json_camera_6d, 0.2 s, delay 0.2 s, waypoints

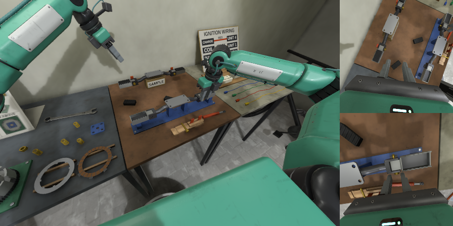R 180 -80 591, -4 64 77, 90 -32 31, 25. L -234 -254 516, 32 43 84, 64 56 -53, 34. Head -19 46. Camera 1273, 0 -69 -72
{"right": {"position": [0.180, -0.080, 0.591], "rotation": [-0.443, -0.702, 0.558, 0.896, -0.321, 0.309], "gripper": 0.025}, "left": {"position": [-0.234, -0.254, 0.516], "rotation": [0.698, -0.709, 0.100, 0.641, 0.556, -0.529], "gripper": 0.034}, "head": [-0.330, 0.801]}

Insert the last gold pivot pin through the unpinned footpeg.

{"right": {"position": [0.223, -0.115, 0.574], "rotation": [-0.115, -0.742, 0.660, 0.993, -0.079, 0.085], "gripper": 0.028}, "left": {"position": [-0.162, -0.188, 0.506], "rotation": [0.494, -0.837, 0.236, 0.841, 0.390, -0.375], "gripper": 0.034}, "head": [-0.333, 0.800]}
